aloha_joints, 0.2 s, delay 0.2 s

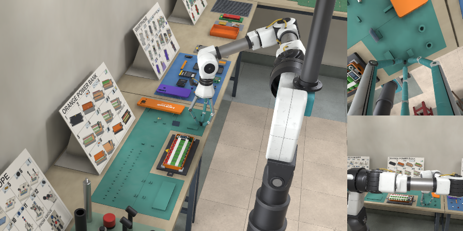R joints 57 87 -79 108 -100 69 -8, 362 -430 20, 0 0 -100, -86 -51 0, 20, tips 0 -16 200, 14 8 200, -14 9 199. Torso joints 405. Base. Camera 65 1356 1227, 20 -81 -55, -96 -27 6
[0.987, 1.520, -1.377, 1.891, -1.737, 1.196, -0.135, 0.11, 0.000, -0.016, 0.200, 0.014, 0.008, 0.200, -0.014, 0.009, 0.199, 0.405, 0.000, 0.000, 0.000]

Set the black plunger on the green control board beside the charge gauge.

[0.983, 1.517, -1.380, 1.889, -1.741, 1.190, -0.134, 0.00, 0.000, -0.006, 0.200, 0.006, 0.003, 0.200, -0.008, 0.005, 0.199, 0.405, 0.000, 0.000, 0.000]
